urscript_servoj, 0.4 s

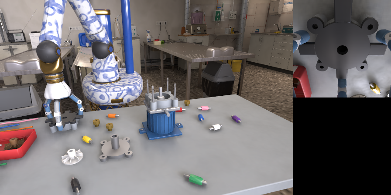R joints 40 25 13 124 -11 32 -79, 386 -180 837, 0 0 -100, 51 86 0, 116, tips 0 -64 147, 57 33 147, -58 34 147. Torso joints 494. Base. Camera 1085 -8 1160, -91 21 -36, 23 97 -3
servoj([0.7058, 0.4394, 0.2311, 2.1631, -0.1834, 0.5617, -1.3731])
rq_move(47)
set_thumb([0.000, -0.064, 0.147])
set_index([0.057, 0.033, 0.147])
set_middle([-0.058, 0.034, 0.147])
set_torso([0.494])
set_base([0.000, 0.000, 0.0000])

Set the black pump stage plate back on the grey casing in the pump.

servoj([0.7045, 0.4385, 0.2306, 2.1651, -0.1840, 0.5599, -1.3717])
rq_move(60)
set_thumb([0.000, -0.060, 0.147])
set_index([0.054, 0.032, 0.147])
set_middle([-0.059, 0.035, 0.147])
set_base([0.000, 0.000, 0.0001])
